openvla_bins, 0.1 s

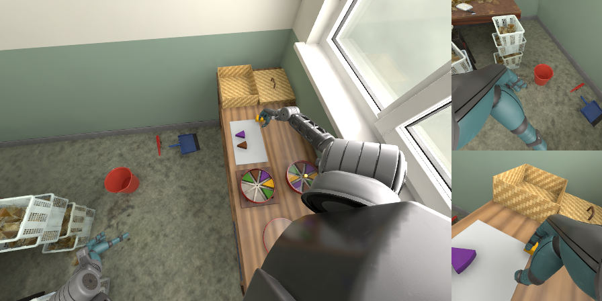R 223 -176 995, -29 50 82, -22 -87 45, 27, tips 15 18 125, 15 76 126, 6 43 74, -10 41 66. L -424 321 599, 23 -15 96, 96 -15 -25, 96, tips 15 12 123, 21 -106 124, 4 -106 125, -13 -107 122. Base. Camera 909, 0 -43 -90

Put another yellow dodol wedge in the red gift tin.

131 116 139 129 139 143 72 128 128 128 128 128 128 128 128 128 128 128 128 128 128 128 128 128 128 255 128 128 128 128 128 128 128 128 128 128 128 128 128 128 128
